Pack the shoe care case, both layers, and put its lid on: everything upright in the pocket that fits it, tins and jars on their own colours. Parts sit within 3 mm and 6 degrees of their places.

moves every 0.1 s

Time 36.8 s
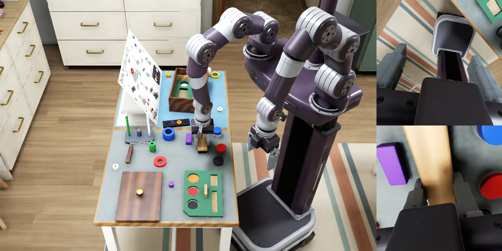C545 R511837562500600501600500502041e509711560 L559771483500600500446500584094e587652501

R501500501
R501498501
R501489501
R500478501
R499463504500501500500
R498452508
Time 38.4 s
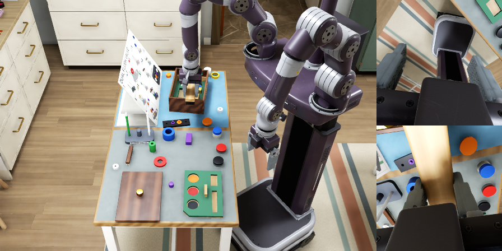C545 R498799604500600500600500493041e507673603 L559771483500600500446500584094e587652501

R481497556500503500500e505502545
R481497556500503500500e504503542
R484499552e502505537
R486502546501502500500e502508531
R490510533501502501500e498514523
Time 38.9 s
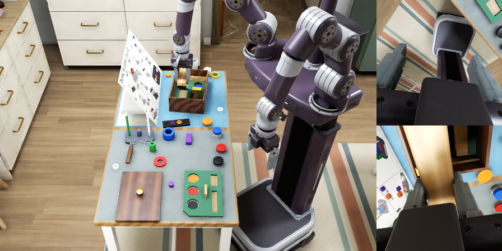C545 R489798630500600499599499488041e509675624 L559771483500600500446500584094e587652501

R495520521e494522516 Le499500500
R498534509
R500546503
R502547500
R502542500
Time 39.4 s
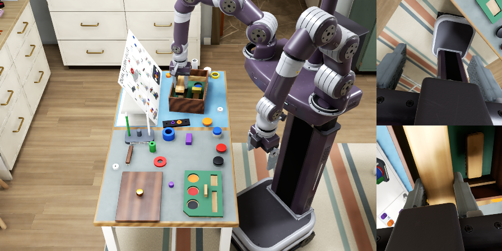C545 R487817636500600500599500487041e503693630 L559771483500600500446500584094e587652501

R502531500
R502521499
R502512499
R502506499
R501502500
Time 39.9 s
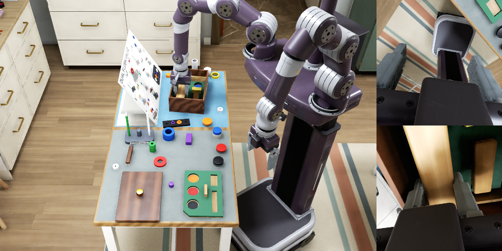C545 R487828636500600500599500487041e501703631 L559771483500600500446500584094e587652501

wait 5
R502498499
hold
hold
hold
R501499499
R501501500501500501500
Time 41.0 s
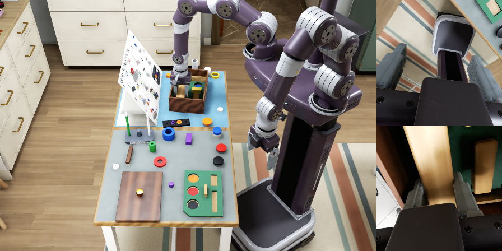C545 R487828636500600500599500487041e500703631 L559771483500600500446500584094e587652501

R501503500501500503500
R501503500501501503500
R502503499500501503500
R502503500500500502500
R502503500
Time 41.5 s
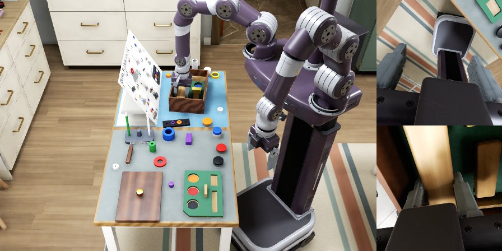C545 R487831636496600502599504487041e500705631 L559771483500600500446500584094e587652501

R501502500500500501500
Re518505493
R504500499
R504500499e519505493
R503501500
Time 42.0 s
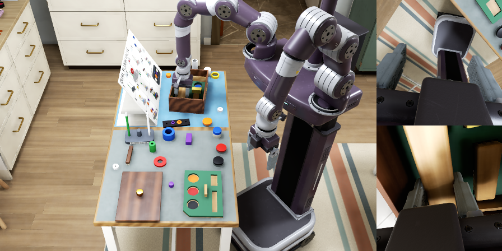C545 R488832636495600502599505487041e500706631 L559771483500600500446500584094e587652501

R501502500499500499500
R500503499499500497500
R500504499499500497500
R500504499499500497500
R500503500
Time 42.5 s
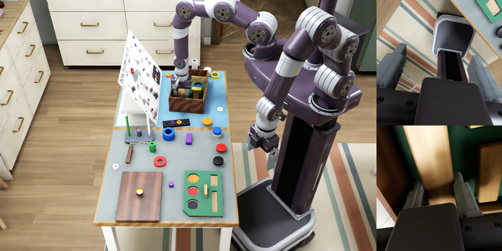C545 R487834636499600501599501487041e498708631 L559771483500600500446500584094e587652501

R501502500
R501501500
R501500500
Re515504494
Re516504494
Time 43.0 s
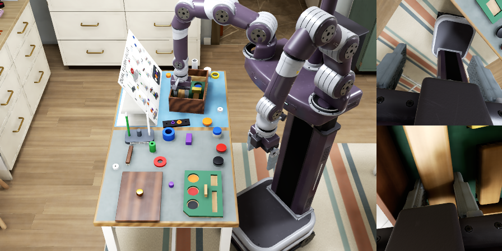C545 R487835636500600500599500487041e498710632 L559771483500600500446500584094e587652501

Re516504494
Re495500502 Le501500500
hold
R501499500500500500510
R502499500500500500506
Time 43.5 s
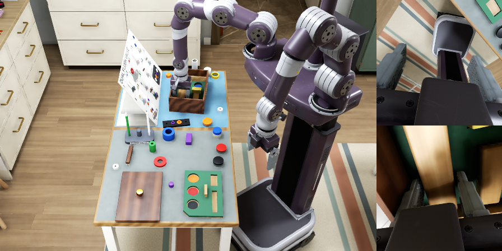C545 R487835636500600500599500487051e497709632 L559771483500600500446500584094e587652501

R502494500
R502484499500500499500
R503471497
R505458493
R510453486
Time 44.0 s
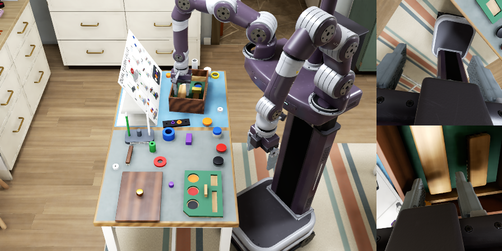C545 R488822634500600500599500487047e498699631 L559771483500600500446500584094e587652501

R518455478
R524462470500500500511
R527472465e511472472 Le499500500
R529481462
R532487458
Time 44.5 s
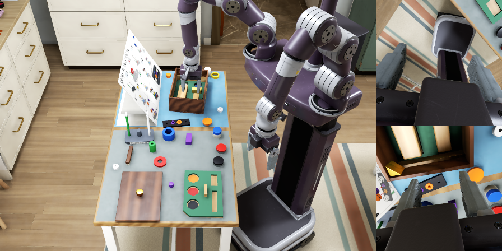C545 R501807617500600500599500487058e503681618 L559771483500600500446500584094e587652501

R534492456
R535497455
R535501454
R536506454
R535511456499501500500
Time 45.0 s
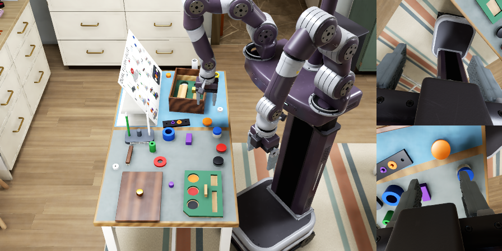C545 R518808593500600501599500487058e504682593 L559771483500600500446500584094e587652501

R532519459
R528526465
R521532474
R513532485
R507527493
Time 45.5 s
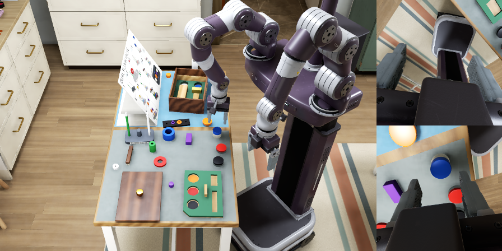C545 R529822579500600501599500486058e508698568 L559771483500600500446500584094e587652501

R503519498
R501511500500500500500
R501505500
R501502500
hold
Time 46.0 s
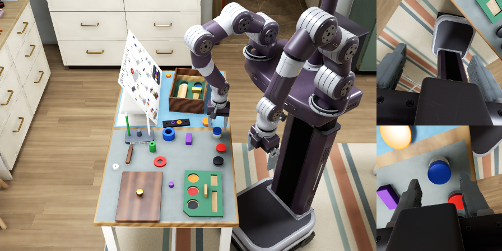C545 R529827579500600500599500486058e508705566 L559771483500600500446500584094e587652501

hold
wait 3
R500500501
hold
hold
R501506501500500501500
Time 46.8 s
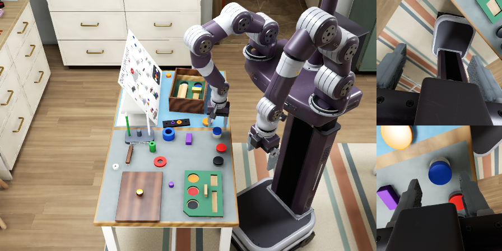C545 R529827579500600500599500486058e507705566 L559771483500600500446500584094e587652501

R502513502501500501500
R502518501
R501519500
R501515501500500501500
R501511501
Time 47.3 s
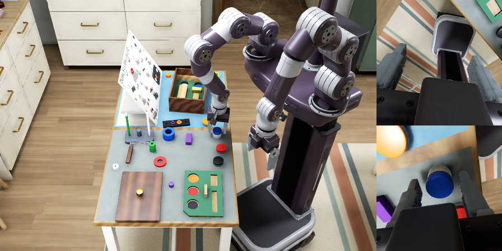C545 R529836579499600501599501486058e508714565 L559771483500600500446500584094e587652501

R501506501
R501503500
R501501500
hold
hold
R500499501500500500474
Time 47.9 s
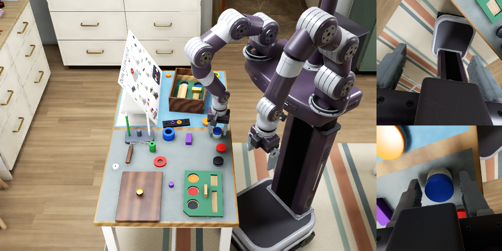C545 R529838579499600501599501486058e508716565 L559771483500600500446500584094e587652501

hold
hold
hold
R501498500
R501490500500500500493
R500479501500500500504
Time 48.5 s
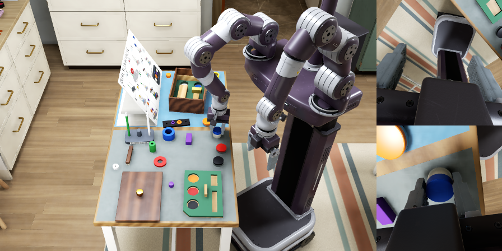C545 R529836579499600501599501486039e508715565 L559771483500600500446500584094e587652501

R497465505
R494456511
R488455521
R482459529
R477467538501500499500
